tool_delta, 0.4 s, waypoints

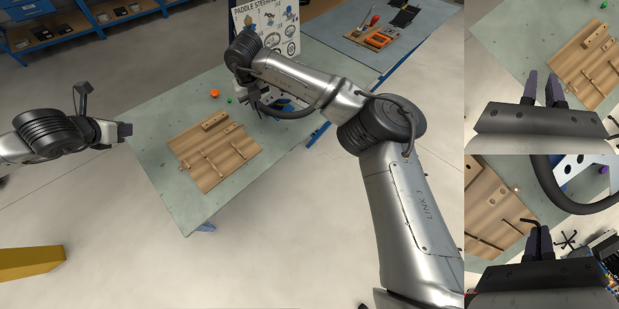R 75 388 394, 28 96 6, 93 -28 25, 4. L -330 384 284, 14 76 63, 98 0 -21, 19. Base. Head 0 63. Camera 567, 0 89 45, 100 0 0

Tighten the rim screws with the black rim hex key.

R468398521536492550496 L500500500 B500500500
